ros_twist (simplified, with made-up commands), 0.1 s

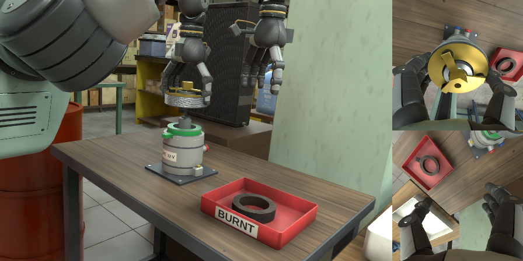R 569 -221 266, -1 0 -100, 59 81 0, 104, tips 0 -61 145, 23 60 147, 0 60 147, -23 60 147. L 513 -32 216, 1 1 -100, 8 -100 -1, 105, tips 0 63 145, 23 -55 147, 0 -60 147, -23 -56 147. Base. Camera -112 -590 330, 75 62 -24, 65 -76 7

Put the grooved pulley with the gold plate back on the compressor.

right_twist: {linear: {x: 0.000, y: 0.000, z: 0.000}, angular: {x: 0.00, y: 0.00, z: 0.00}}
right_gripper: {position: 0.103}
right_thumb: {thumb_x: 0.000, thumb_y: 0.000, thumb_z: 0.000}
right_index: {index_x: 0.000, index_y: 0.000, index_z: 0.000}
right_middle: {middle_x: 0.000, middle_y: 0.000, middle_z: 0.000}
right_ring: {ring_x: 0.000, ring_y: 0.000, ring_z: 0.000}
left_twist: {linear: {x: -0.005, y: -0.004, z: -0.066}, angular: {x: 0.00, y: 0.00, z: 0.00}}
left_gripper: {position: 0.090}
left_thumb: {thumb_x: 0.000, thumb_y: 0.000, thumb_z: 0.000}
left_index: {index_x: 0.000, index_y: 0.000, index_z: 0.000}
left_middle: {middle_x: 0.000, middle_y: 0.000, middle_z: 0.000}
left_ring: {ring_x: 0.000, ring_y: 0.000, ring_z: 0.000}
cmd_vel: {linear: {x: 0.000, y: 0.000}, angular: {z: 0.00}}
